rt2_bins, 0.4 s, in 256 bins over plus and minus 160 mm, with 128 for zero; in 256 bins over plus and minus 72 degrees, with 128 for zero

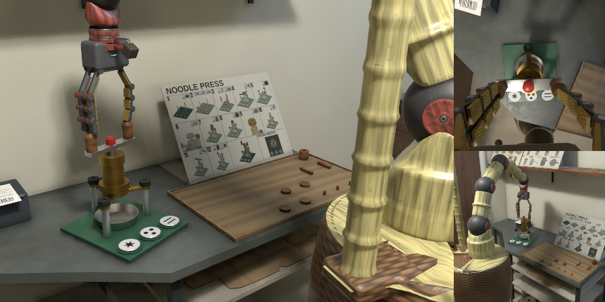R 578 394 1066, 0 2 -100, 51 -86 -2, 100. Base. Camera -429 566 1372, 85 -39 -35, -41 -91 1

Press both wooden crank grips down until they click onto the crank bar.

0 131 131 150 127 128 128 75 128 128 128
